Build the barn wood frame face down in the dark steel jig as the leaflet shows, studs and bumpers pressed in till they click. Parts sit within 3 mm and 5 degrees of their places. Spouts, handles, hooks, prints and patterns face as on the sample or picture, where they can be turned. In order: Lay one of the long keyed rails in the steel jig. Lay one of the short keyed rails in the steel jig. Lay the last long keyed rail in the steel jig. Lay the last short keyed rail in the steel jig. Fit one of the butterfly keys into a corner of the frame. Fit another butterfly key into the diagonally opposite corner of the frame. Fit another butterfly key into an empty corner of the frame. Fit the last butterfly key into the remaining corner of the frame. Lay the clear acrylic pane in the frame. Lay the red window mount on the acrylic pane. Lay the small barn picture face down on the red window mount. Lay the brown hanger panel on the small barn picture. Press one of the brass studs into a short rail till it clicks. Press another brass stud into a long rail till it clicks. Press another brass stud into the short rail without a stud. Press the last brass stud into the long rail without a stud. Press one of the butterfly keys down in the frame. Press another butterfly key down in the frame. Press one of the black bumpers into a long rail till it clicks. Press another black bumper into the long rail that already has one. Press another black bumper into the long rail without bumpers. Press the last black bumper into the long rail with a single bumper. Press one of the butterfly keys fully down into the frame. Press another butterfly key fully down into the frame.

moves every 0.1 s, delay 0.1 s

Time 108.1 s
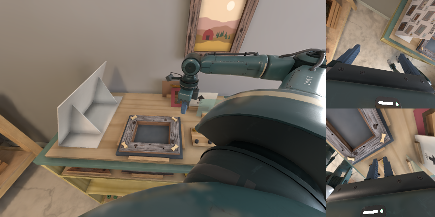C542 R526595355498600499534502594016e596534326 L356529287493594533598500519110e385513208 E455542

R548492522500490500500e517492475
R549492522500490500500e513491478
R549493522500490499500e510493482
R548493522500490499500
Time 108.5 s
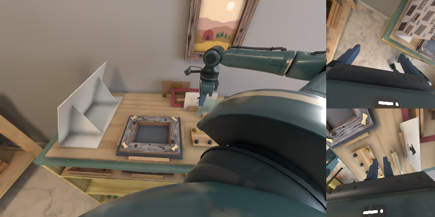C542 R547592365497600499520502598016e604529315 L356529287493594533598500519110e385513208 E455542

R543495520500491499500
R536499516500492499500
R521504510500495500500
R509508505
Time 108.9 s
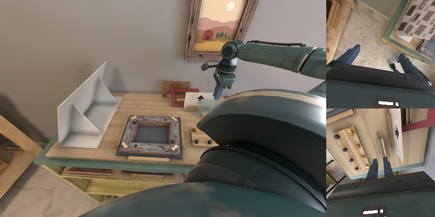C542 R565590374498600499507501600016e606528310 L356529287493594533598500519110e385513208 E455542

R502506501
hold
hold
hold
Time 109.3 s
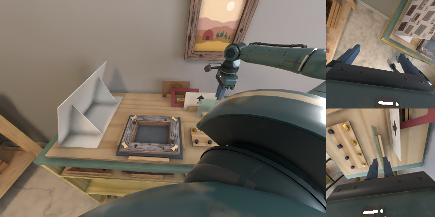C542 R568592375498600499505501600016e606528310 L356529287493594533598500519110e385513208 E455542

hold
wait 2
R500504500
R500508500501500499500
R500511500
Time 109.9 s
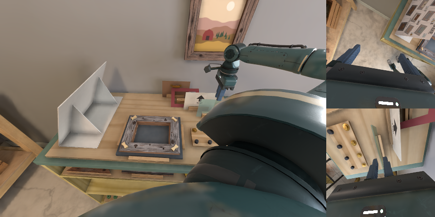C542 R568593375498600499505501600016e606528310 L356529287493594533598500519110e385513208 E455542

R499513500
R500512500
R500509500
hold
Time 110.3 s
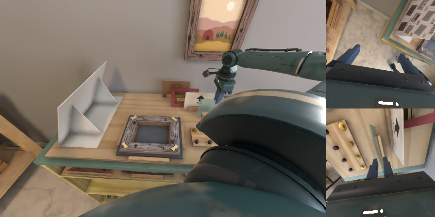C542 R568598375499600500505500600016e606528311 L356529287493594533598500519110e385513208 E455542

R500501500
hold
R500500500500500500484
hold
hold
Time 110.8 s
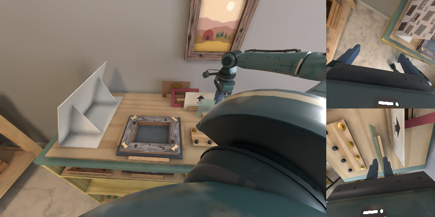C542 R568599375499600500505500600012e606528311 L356529287493594533598500519110e385513208 E455542

hold
hold
hold
R500494500
R500487500
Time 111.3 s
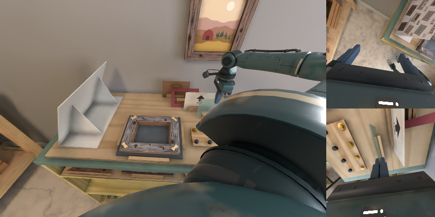C542 R568599375499600500505500600002e606528311 L356529287493594533598500519110e385513208 E455542

R497476499
R491468497499499500500
R475472491497498500500
R458483486496497500500
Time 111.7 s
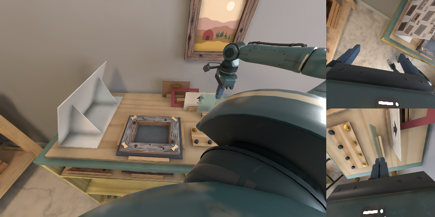C542 R566589374499600499505501600002e606527310 L356529287493594533598500519110e385513208 E455542

R450493483495497500500
R449499483494497500500
R449502482494497500500
R449503482495496500500
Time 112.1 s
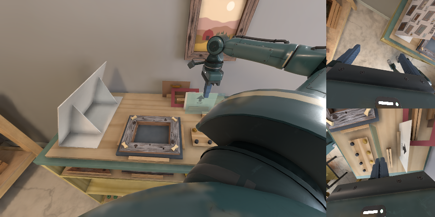C542 R546585367500600492500508600002e601530319 L356529287493594533598500519110e385513208 E455542

R448503482495496500500
R449503483495497500500
R449502483495497500500
R449502482495496500500
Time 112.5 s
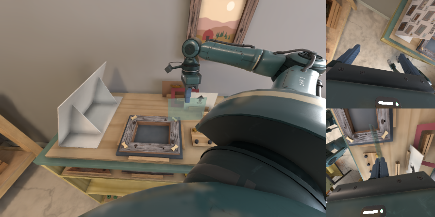C542 R524586359501599484495516599002e590537333 L356529287493594533598500519110e385513208 E455542

R449502482494496500500e459516527
R449502483494497500500
R448502483495497500500
R450503482495496500500
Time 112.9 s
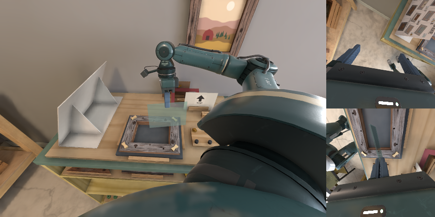C542 R502586351503597476489524596002e572545345 L356529287493594533598500519110e385513208 E455542

R455504484496497500500
R462505487496498500500
R475506491
R488507496499499501500
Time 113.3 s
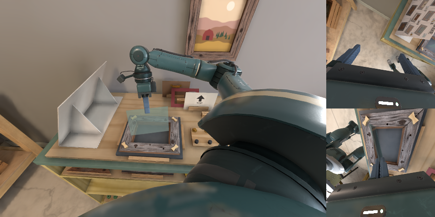C542 R482588344505595470485531594002e553551350 L356529287493594533598500519110e385513208 E455542

R496505499
hold
hold
hold
hold
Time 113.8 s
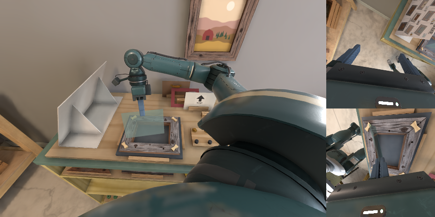C542 R479590343505595469484531594002e550552351 L356529287493594533598500519110e385513208 E455542

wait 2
R505501500498500499500
R510503500496500499500
R514505500496500500500
R514507499496500500500
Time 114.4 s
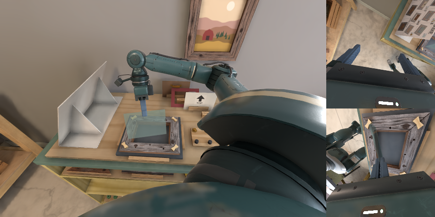C542 R482591343506594465484535592002e552552350 L356529287493594533598500519110e385513208 E455542

R509509499497500499500
R503511499499501499500
R501509497500504500500
R502505494500507500500
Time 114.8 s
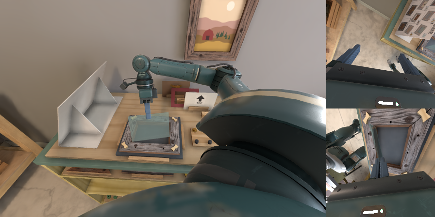C542 R485595342506592462486538591002e555553349 L356529287493594533598500519110e385513208 E455542

R503502492500510500500
R503500491500511500500
R503500492500510500500
R502500494499507500500
